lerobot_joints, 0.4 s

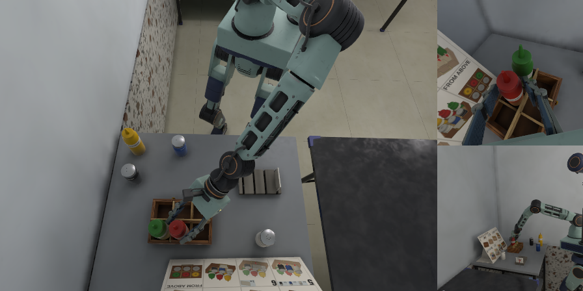R joints -44 66 -40 90 -22 5 -100, 726 74 121, 64 -31 -71, -43 -90 1, 59. Torso joints 408. Base. Camera 759 194 872, -39 -16 -91, -43 90 3
{"j1.pos": -44.4, "j2.pos": 65.6, "j3.pos": -40.1, "j4.pos": 89.7, "j5.pos": -21.8, "j6.pos": 4.9, "j7.pos": -99.6, "grip.pos": 43, "t1.pos": 407.7, "forward.pos": 0.0, "left.pos": 0.0, "turn_left.pos": 0.0}

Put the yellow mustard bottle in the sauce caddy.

{"j1.pos": -45.7, "j2.pos": 62.5, "j3.pos": -40.4, "j4.pos": 92.3, "j5.pos": -22.5, "j6.pos": 5.5, "j7.pos": -99.9, "grip.pos": 43, "t1.pos": 407.8, "forward.pos": -0.2, "left.pos": -0.1, "turn_left.pos": 0.0}
